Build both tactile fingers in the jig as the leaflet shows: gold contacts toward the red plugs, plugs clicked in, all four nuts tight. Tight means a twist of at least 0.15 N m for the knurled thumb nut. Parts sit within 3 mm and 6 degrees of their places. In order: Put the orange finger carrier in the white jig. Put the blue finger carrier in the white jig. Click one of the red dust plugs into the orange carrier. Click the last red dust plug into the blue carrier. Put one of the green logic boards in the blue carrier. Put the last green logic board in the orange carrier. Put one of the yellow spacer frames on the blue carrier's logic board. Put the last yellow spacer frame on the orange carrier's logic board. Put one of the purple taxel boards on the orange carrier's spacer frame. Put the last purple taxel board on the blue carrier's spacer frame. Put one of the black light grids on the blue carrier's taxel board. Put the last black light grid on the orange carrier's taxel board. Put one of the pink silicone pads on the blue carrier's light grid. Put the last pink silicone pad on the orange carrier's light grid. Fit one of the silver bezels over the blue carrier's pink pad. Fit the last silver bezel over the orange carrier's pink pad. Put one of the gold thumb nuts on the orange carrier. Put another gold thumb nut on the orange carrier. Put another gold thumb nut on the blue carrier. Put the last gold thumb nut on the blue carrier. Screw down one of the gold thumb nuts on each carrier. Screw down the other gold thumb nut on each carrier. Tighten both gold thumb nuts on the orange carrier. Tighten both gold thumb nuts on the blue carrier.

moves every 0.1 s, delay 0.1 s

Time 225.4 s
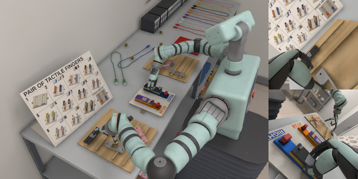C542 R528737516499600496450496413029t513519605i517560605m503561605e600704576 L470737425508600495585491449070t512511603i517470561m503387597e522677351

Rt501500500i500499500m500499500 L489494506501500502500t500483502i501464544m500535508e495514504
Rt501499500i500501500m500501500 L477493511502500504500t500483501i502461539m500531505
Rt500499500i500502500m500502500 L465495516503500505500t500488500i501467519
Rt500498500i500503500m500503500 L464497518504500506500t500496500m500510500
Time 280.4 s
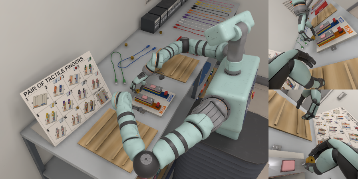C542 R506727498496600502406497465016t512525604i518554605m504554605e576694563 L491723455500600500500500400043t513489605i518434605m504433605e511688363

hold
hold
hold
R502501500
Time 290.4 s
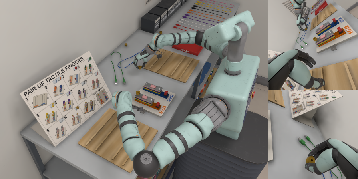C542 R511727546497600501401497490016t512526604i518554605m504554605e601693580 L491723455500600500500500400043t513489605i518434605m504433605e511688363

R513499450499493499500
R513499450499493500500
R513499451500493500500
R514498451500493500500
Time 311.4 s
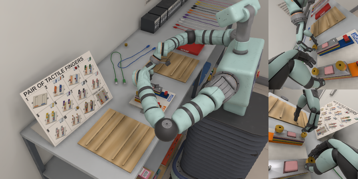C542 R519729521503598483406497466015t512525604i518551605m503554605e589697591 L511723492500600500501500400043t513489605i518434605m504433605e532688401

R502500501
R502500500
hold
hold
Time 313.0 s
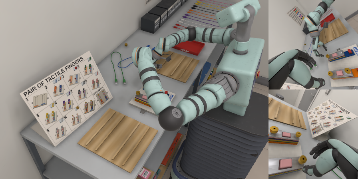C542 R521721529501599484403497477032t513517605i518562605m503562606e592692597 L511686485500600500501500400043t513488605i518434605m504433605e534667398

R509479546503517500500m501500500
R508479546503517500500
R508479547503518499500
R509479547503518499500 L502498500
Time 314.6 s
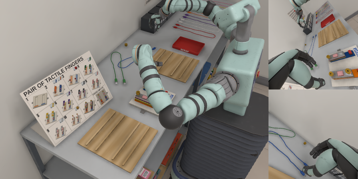C542 R533689606500600499428501569033t513517605i517562605m504562606e618662618 L511685485500600500501500400043t513488605i518434605m504433605e534666398

R502497503
R502499500501500500500
hold
hold
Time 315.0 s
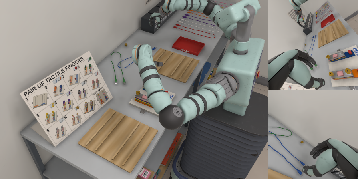C542 R533689607500600500429500570033t513517605i517562605m504562606e618662618 L511685485500600500501500400043t513488605i518434605m504433605e534666398

hold
R501499499
hold
R501498499
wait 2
R501500500 L501499500
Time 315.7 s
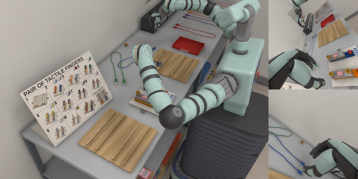C542 R533689607500600500429500570033t513517605i517562605m504562606e618662618 L511685485500600500501500400043t513488605i518434605m504433605e534666398

R501504500e498504500 L501503500e497506502
R501510500e497509502 L500510500e497511502
R500517501500500499500e496516504 L500517500499501500500e496515502
R499523501499500499500e494522505 L500522501e496520501
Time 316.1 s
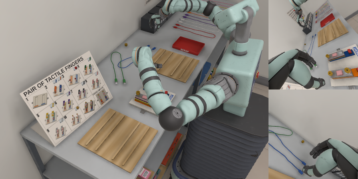C542 R533695607500600500429500570033t513517605i517562605m504562606e617666619 L511690484500600499500499400043t513488605i518434605m504433605e534670398

R499526501e496524506 L499525501500500500500e497521500
R501526500e497523506 L500526500e499520499
R502523500e496522506 L502523499e499518499
R502520500500500500500e495522506 L503520499500500499500e498518500
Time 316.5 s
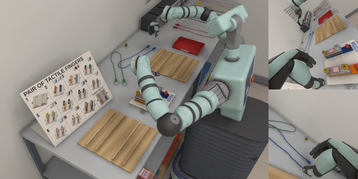C542 R532707607501600499429501570033t513517605i517562605m504562606e616676622 L510702485500600499501499400043t513488605i518434605m504433605e534678397

R501519500e494522505 L502518500e499517501
R501520500e495523506 L501520499e501515500
R501520500e495523506 L501521499e506508499
R502518500e495523506 L502520499e511497501
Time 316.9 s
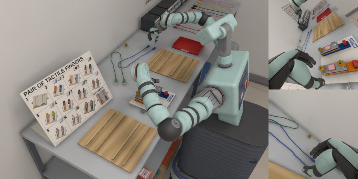C542 R532717607501600499429501570033t513517605i517562605m504562606e615685625 L510712485501600499501499400043t513488605i518434605m504433605e536683397

R503517499e495522505 L503518499e517488504
R503517499e495520505 L503517499e515494505
R502515500e495519505 L503516498500500501500e510507504
R502509499e495518504 L502511498501500501500e507515503
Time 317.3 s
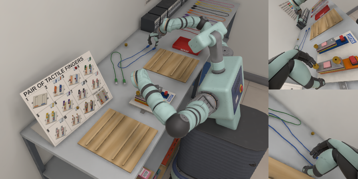C542 R533725607501600499429501570033t513517605i517562605m504562606e614694627 L511720485501600499501499400043t513488605i518434605m504433605e543680398

R502502498501500501500e497511503 L502504498e503515501
R503497499 L503498497e498509500
R503496499
hold
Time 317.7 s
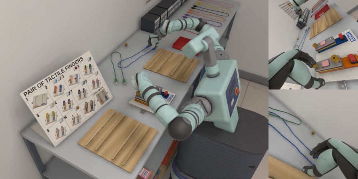C542 R533725607500600500429499570033t513517605i517562605m504562606e614696628 L511721485500600500501500400043t513488605i518434605m504433605e545683398

hold
hold
R493502505499503501500
R486503511498506502500 L502499500500500501500
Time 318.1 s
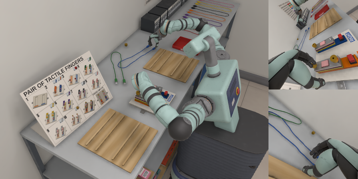C542 R532726608499600500430500571033t513517605i517562605m504562606e613696628 L511721485501600500501500400043t513488605i518434605m504433605e545683398

R477505517498509503500
R470507523497511504500
R465509526497513505500 L500500499
R464510527498514506500
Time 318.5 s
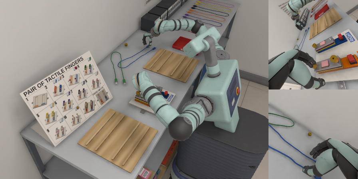C542 R519729617494600495442501582033t513517605i517562605m504562606e604700626 L511721485500600500501500400043t513488605i518434605m504433605e545683398

R464509527499514507500
R464509527499514507500
R464509527499515507500
R463509526499515507500
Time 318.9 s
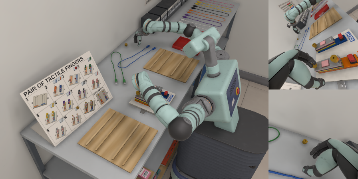C542 R502733629485599494462499592033t513517605i517562605m504562606e592705620 L511721485500600500501500400043t513488605i518434605m504433605e545683398

R464509525500514507500
R467508524500513507500
R475505519501510506500
R484503513501507504500
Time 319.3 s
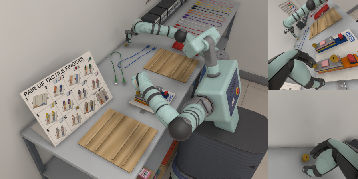C542 R488737640476597496480499598033t513517605i517562605m504562606e577708609 L511722485500600500501500400043t513488605i518434605m504433605e545683398

R492501507
hold
hold
hold
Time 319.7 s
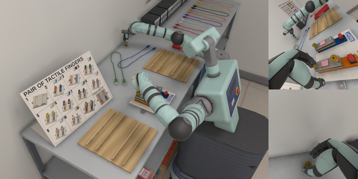C542 R485737642475597498483498598033t513517605i517562605m504562606e574708605 L511721485500600500501500400043t513488605i518434605m504433605e545683398

hold
hold
R503499499
R504499499
hold
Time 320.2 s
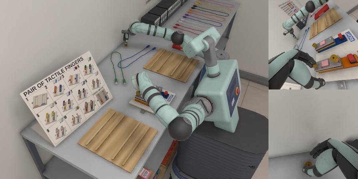C542 R485738641474597498483498598033t513517605i517562605m504562606e574708605 L511722485500600500501500400043t513488605i518434605m504433605e545683398

hold
hold
R504502500
R505507501
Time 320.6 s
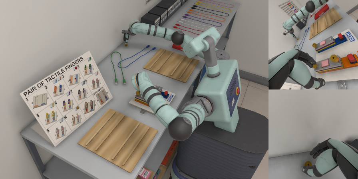C542 R485738642474597498483498598033t513517605i517562605m504562606e575708606 L511722485500600500501500400043t513488605i518434605m504433605e545683398

R504511501
R503513500
R503511500
R503507500
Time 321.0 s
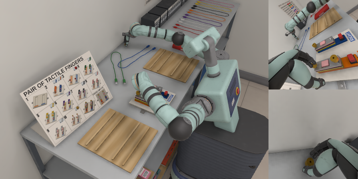C542 R486744642474597498483498598033t513517605i517562605m504562606e576711608 L511722485500600500501500400043t513488605i518434605m504433605e545683398

R503503499
hold
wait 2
R502498500t500506500i500494500m500494500
R503497500t500512500i500488500m500488500
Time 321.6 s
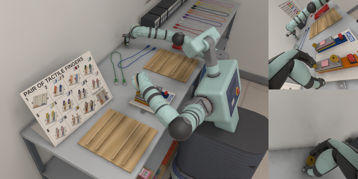C542 R486745642474597498483498598032t513517605i517562605m504562606e576712608 L511722485500600500501500400043t513488605i518434605m504433605e545683398

R503497500t500512500i500487500m500487500
Rt500503499i500497499m500498499
Rt500506498i500497498m500499498
Rt501512496i500495498m500498498
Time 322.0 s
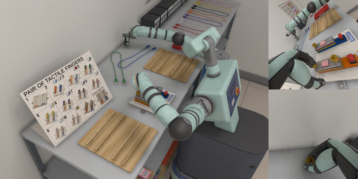C542 R486744642474597498483498598018t513523605i518553606m504553606e577712609 L511722485500600500501500400043t513488605i518434605m504433605e545683398

Rt501513496i500494498
Ri500493498m500496499
R502497500i499492498m500495498
R502495500m500494498
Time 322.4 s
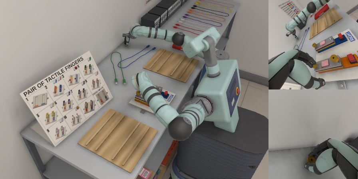C542 R486744642474597498483498598015t513526604i518553605m504554605e576711608 L511722485500600500501500400043t513488605i518434605m504433605e545683398

R502491499
R502487499
R503482499
R503479499
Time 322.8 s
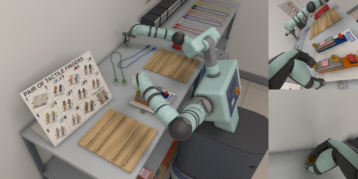C542 R486740642474597498483498598015t513525604i517553605m503553605e576709608 L511722485500600500501500400043t513488605i518434605m504433605e545683398

R502486499
R502495499
hold
hold
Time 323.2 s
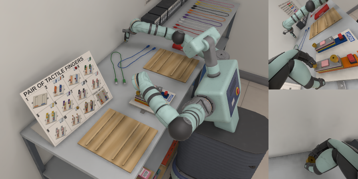C542 R486736642474597498483498598015t513525604i517553605m503553605e575708607 L511722485500600500501500400043t513488605i518434605m504433605e545683398

R507496496500497500500
R513494491500494500500e517498517
R522494487500489500500
R530494482500485500500
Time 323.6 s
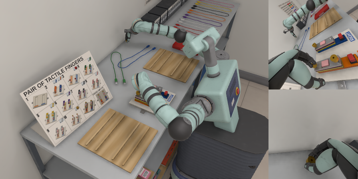C542 R491735638475597496473497596015t513525604i517553605m503553605e583707614 L511722485500600500501500400043t513488605i518434605m504433605e545683398

R534494479499484500500
R535494478499483500500
R534494477499483499500
R534494477499483499500
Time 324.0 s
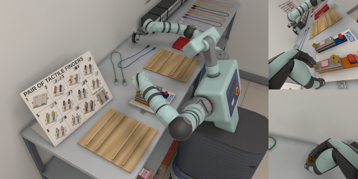C542 R505733629476597490451496587015t513525604i517553605m503553605e600707626 L511721485500600500501500400043t513488605i518434605m504433605e545683398

R533494478499483499500
R534494478499482499500
R534494478499482499500
R533493478499483499500
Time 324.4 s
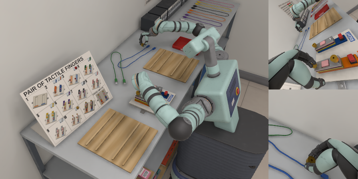C542 R520731619479597485430496571015t513525604i517553605m503553605e615706631 L511722485500600500501500400043t513488605i518434605m504433605e545683398

R532493478499483499500
R531494479499484499500
R524495483499487499500t500511497m500496498
R517496488499491499500
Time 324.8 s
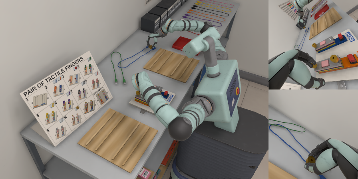C542 R532729610484597480416497554015t513525604i517553605m503553605e627704632 L511721485500600500501500400043t513488605i518434605m504433605e545683398

R509497494
hold
R501499499500499500500
hold
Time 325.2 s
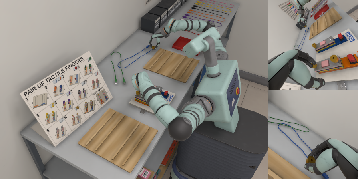C542 R534728608485597479414497550015t513525604i517552605m503553605e629704632 L511722485500600500501500400043t513488605i518434605m504433605e545684398

hold
R501498500
hold
R500498500
hold
R501498500
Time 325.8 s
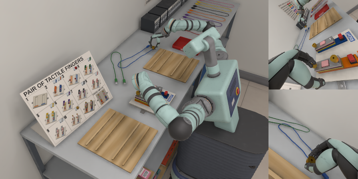C542 R534728608485597479413497550015t513525604i517552605m503553605e629704632 L511722485500600500501500400043t513488605i518434605m504433605e545683398

R501498500
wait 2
R501495499e498496499 L502496499
R502489499e499492498 L503490498e494498498
R503481499e500486497 L503483498e492494496
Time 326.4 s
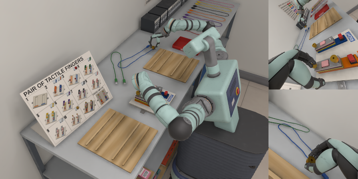C542 R534727608485597479413497550015t513525604i517552605m503553605e629702632 L511721485500600500501500400043t513488605i518434605m504433605e545683398

R503475498501500501500e501481496 L504477498501500501500e490491496
R503472499e501477495 L503473498e488492496
R502471499e499477494 L502471498e484496498
R500476500e499479495 L501476499e484499499
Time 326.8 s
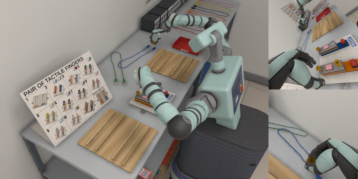C542 R535716608484597480413496550015t513525604i517552605m503553605e630692630 L512710484499600501501501400043t513488605i518434605m504433605e541678396

R500479500e499481495 L500479499e485500501
R500480500e500481495 L500480499e487499501
R501478500e501479495 L501479499e489496502
R502479500e501479495 L502479499e491493503
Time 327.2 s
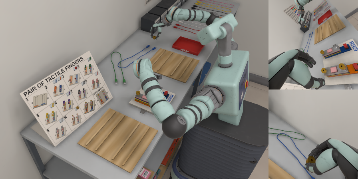C542 R534706608484597480413496550015t513525604i517552605m503553605e631682627 L512700484499600501501501400043t513488605i518434605m504433605e537676396

R501479500e500480495 L501478500e492491504
R500480500e499481495 L500479500e494489504
R500481500e499482495 L500481500e495489504
R500482500e499482495 L500482500499500500500e496488504
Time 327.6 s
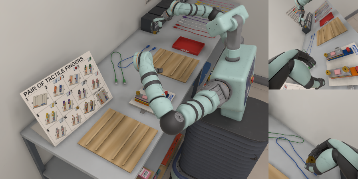C542 R534698608484597480413496550015t513525604i517552605m503553605e632673625 L512691484499600501501501400043t513488605i518434605m504433605e535671397

R500485500499500500500e498485495 L500485500e497488504
R500491501e498490496 L500490501500500500500e498491503
R500497501 L501496501
L501500500500500500500
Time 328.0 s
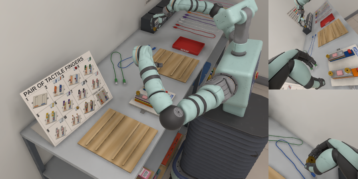C542 R534693608485597479413497550015t513525604i517552605m503553605e632668624 L511686485500600500501500400043t513488605i518434605m504433605e535666398

hold
hold
hold
B500501500
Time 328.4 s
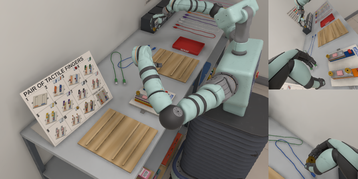C542 R533694609485597479413497550015t513525604i517552605m503553605e632669624 L511687485500600500501500400043t513488605i518434605m504433605e535666398

B500509500
B500523499
R498497495501500499500 L498499495 B500537499
B499548499
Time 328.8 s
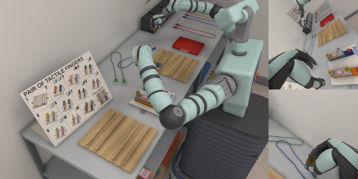C542 R532694605484596478414497550015t513525604i517552605m503553605e627668616 L509686481499600499500499400043t513488605i518434605m504433605e530666389

B499555499
R501497497 B500556499
B500553499
B500546499
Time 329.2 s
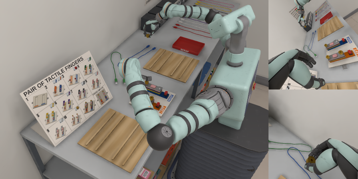C542 R519693581485597480414497550015t513525604i517552605m503553605e616668595 L496687457500600500500500400043t513488605i518434605m504433605e518666369

B500536499
B500521499
hold
hold
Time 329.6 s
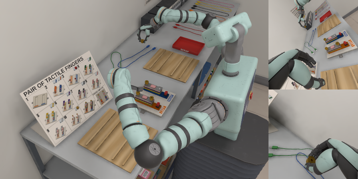C542 R512693570485597480414498551015t513525604i517552605m503553605e612668586 L489687446500600501500501400043t513488605i518434605m504433605e512666361

hold
hold
R499497495500500500500
hold
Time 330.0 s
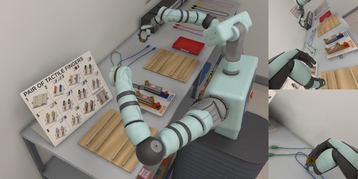C542 R514693572485597479414497551015t513525604i517552605m503553605e611668586 L490686449500600500500500400043t513488605i518434605m504433605e513666361

hold
hold
hold
hold
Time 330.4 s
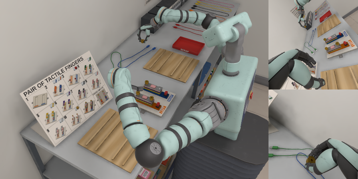C542 R513693571485597479414498551015t513525604i517552605m503553605e611668586 L490687448500600500500500400043t513488605i518434605m504433605e513666361

R504502491500497500500
R508507482500493500500
R512512472501489500500t500511497i500492497m501496499
R516516464501485500500
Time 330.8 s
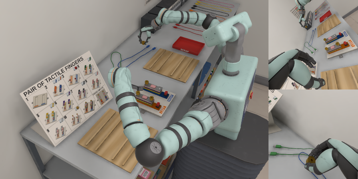C542 R515696566486597478410497544015t513525604i517552605m503553605e613670587 L490687448500600500500500400043t513488605i518434605m504433605e513666361

R518518460500484500500
R518520459500483500500
R518520458500483500500
R518519458500483499500
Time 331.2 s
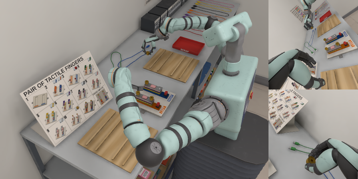C542 R523705549492597477402497521015t512525604i518552605m504554605e615674587 L490686448500600500500500400043t513488605i518434605m504433605e513666361

R517519458500482499500
R518520458500482500500
R518520457500483500500
R518520458500483500500
